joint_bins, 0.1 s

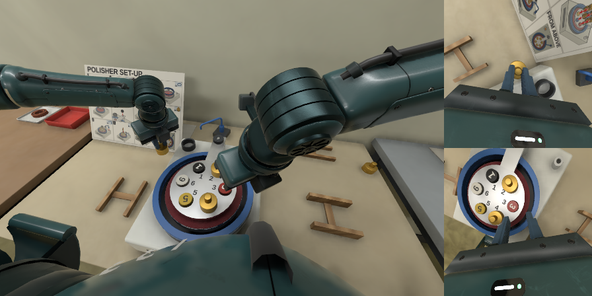R joints 116 18 -95 130 92 -71 -104, 304 23 986, 27 21 -94, 62 -79 0, 34. L joints 110 56 -116 119 77 -84 -65, 441 292 904, 22 26 -94, 80 -61 1, 15. Torso joints 334. Base. Head 12 45. Camera 109 17 1265, 69 15 -71, 21 -98 0

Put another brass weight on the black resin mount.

128 143 124 130 128 127 122 79 133 119 134 131 140 120 146 0 128 128 128 128 128 128
